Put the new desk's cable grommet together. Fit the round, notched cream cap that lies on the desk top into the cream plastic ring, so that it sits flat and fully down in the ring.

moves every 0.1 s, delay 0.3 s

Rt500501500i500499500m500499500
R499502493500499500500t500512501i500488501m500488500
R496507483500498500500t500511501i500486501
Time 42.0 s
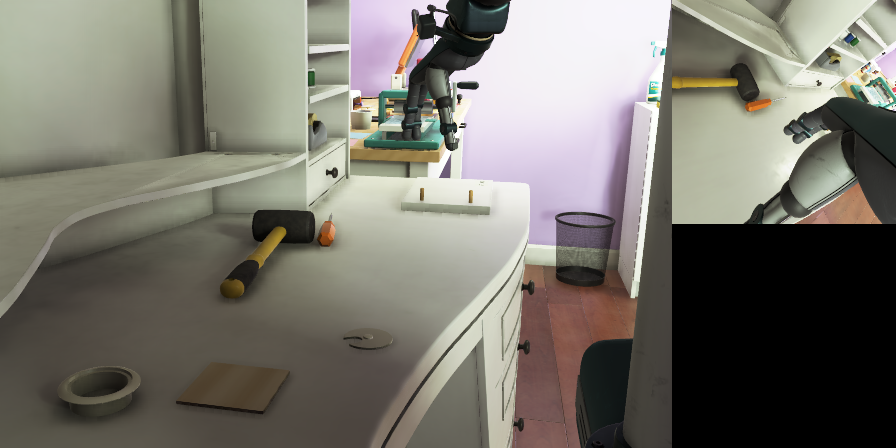C514 R536530499499600500463500593096t515488623i521606624m504606625e583453395

R493512470500496500500t500514501i500487501m500488500
R490516459500495500500t500511500i500495500m500488500
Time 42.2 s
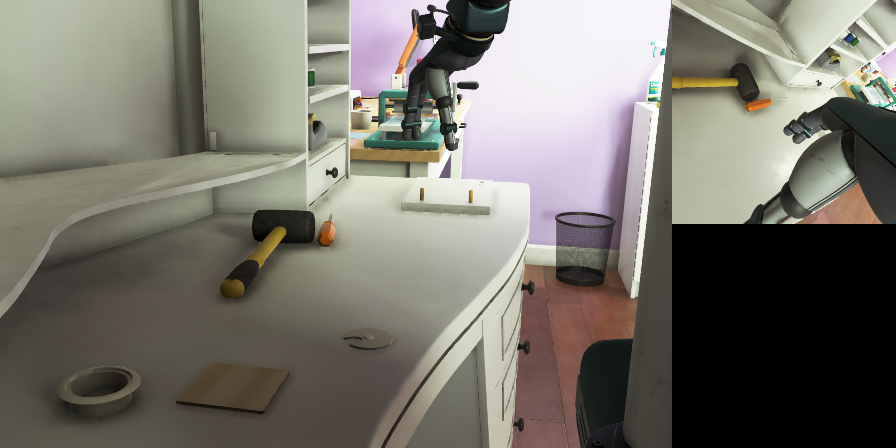C514 R536530499499600500463500593096t515489623i521604625m504605625e583453395

R489518452500494500500t500510501i500495500m500497500
R488519450500493500500t500504500m500496500
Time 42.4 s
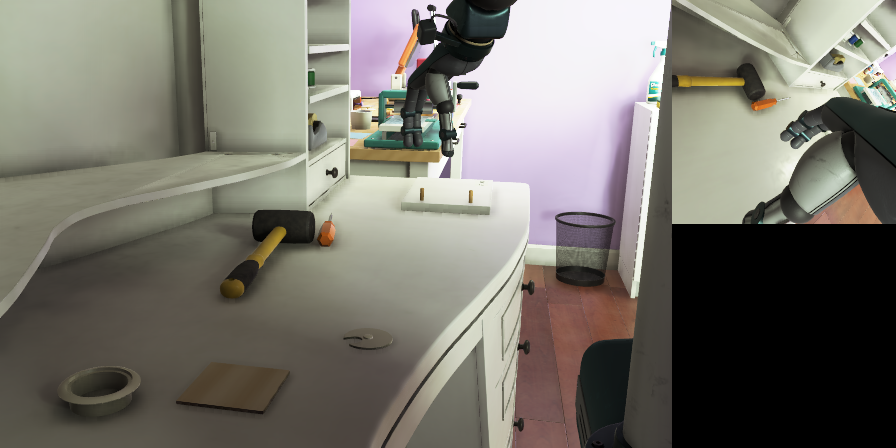C514 R535532494499600500461500592081t515499624i521593625m504596625e583452393

R488520451500493500500i500496500m500497500
R488519451499493500500t500510499i500495500m500495499
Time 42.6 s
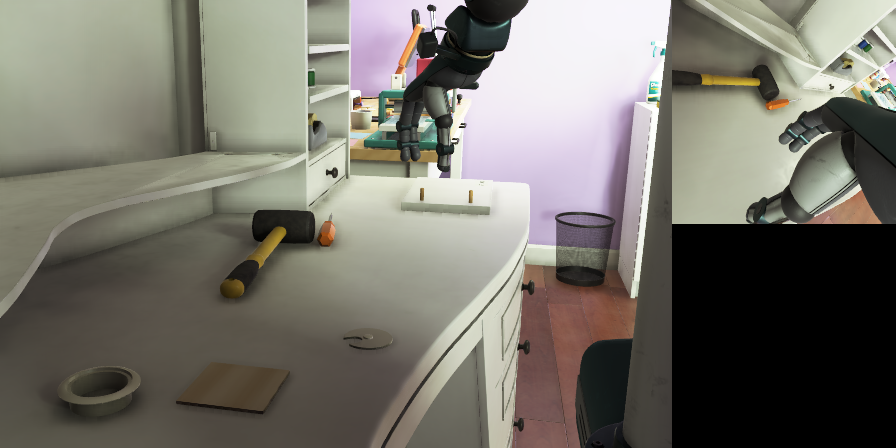C514 R533536485499600500457500590068t515506625i521589626m504589625e584450388

R488519451499492500500t500499500i500500499m500499500
R487519450499491500500t500509500i500493500m500496500
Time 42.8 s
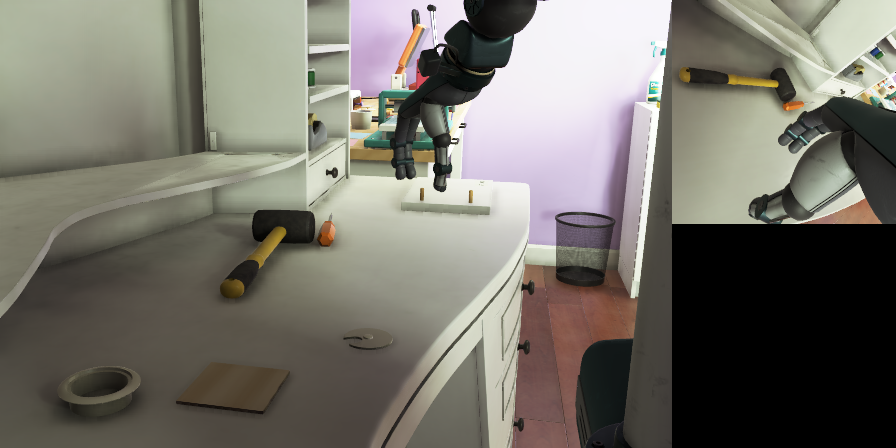C514 R530540474500600501452499588064t515508625i521587626m504588625e585448382

R488518455499492500500t500495500i500501500m500500501
R490515461499493500500
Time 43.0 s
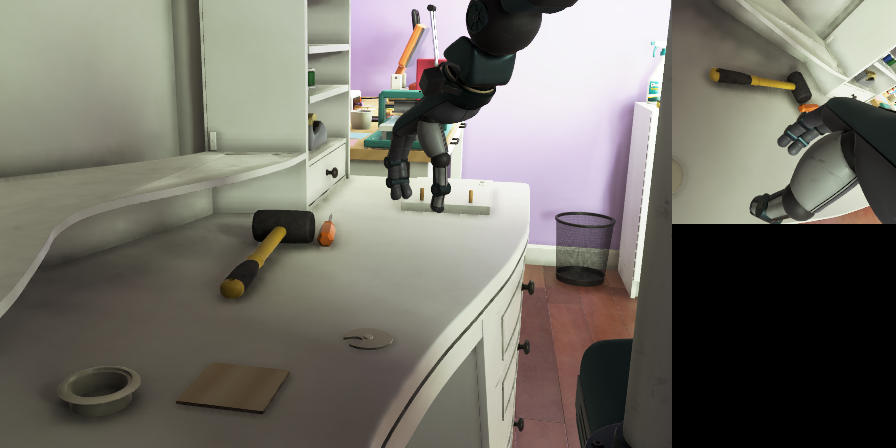C514 R528544463500600501447499585057t515513624i521584626m504585625e586446378

R491512469499494500500m500502500
R493509477499495500500
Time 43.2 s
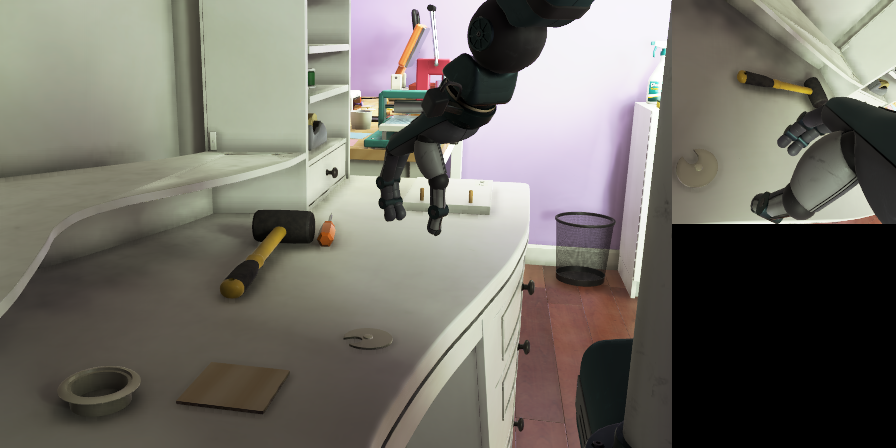C514 R526548453500600501442500581054t515514625i521582625m504584625e587445374

R495505486
hold
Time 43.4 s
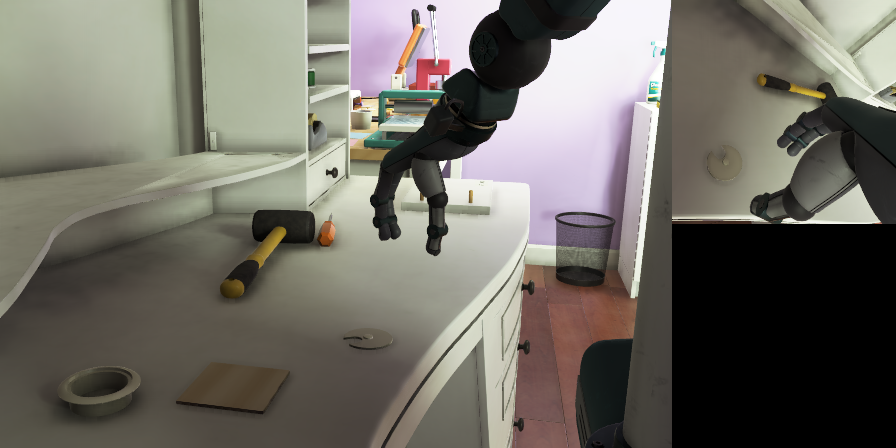C514 R524551445500600500438500579060t515510625i521584625m504585626e588444371

R499500499500500500500
hold
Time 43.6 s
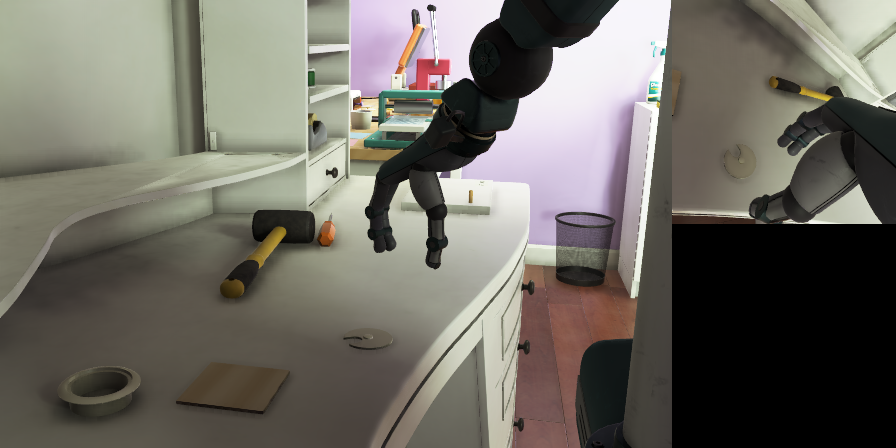C514 R523553441500600500436500577062t515508624i521585625m504585625e588444370

hold
R497506502
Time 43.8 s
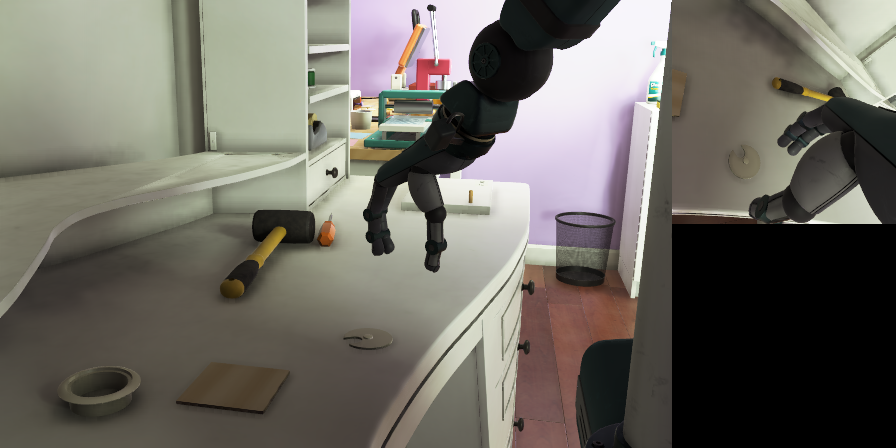C514 R523553441500600500436500576062t515508624i521585625m504586625e588444369

R493516506
R487528512500499500500
R482538516
